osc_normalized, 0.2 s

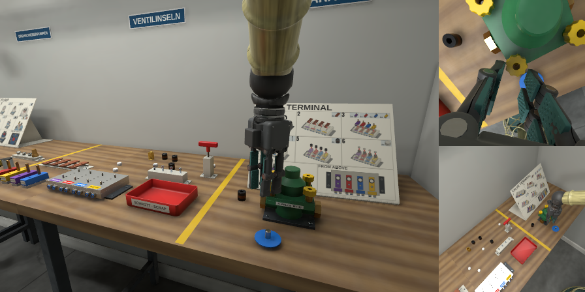R 760 -88 107, 0 1 -100, -57 -82 -1, 31. Base. Camera 313 -227 321, 84 48 -26, 50 -87 -1

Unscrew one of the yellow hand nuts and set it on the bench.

[0.057, 0.006, 0.000, 0.000, 0.000, 0.000, 0.46, 0.000, 0.000, 0.000]
